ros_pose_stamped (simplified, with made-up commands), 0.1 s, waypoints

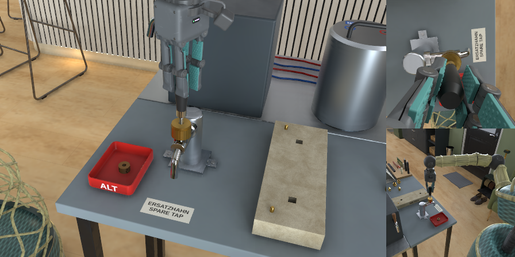R 723 -61 247, 1 0 -100, -46 -89 0, 23. Camera 858 -672 595, -15 80 -59, 98 20 3
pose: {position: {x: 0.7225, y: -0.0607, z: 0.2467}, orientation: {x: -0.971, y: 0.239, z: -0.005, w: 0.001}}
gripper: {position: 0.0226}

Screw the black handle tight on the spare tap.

pose: {position: {x: 0.7223, y: -0.0604, z: 0.2463}, orientation: {x: -0.835, y: 0.550, z: -0.007, w: 0.004}}
gripper: {position: 0.0000}
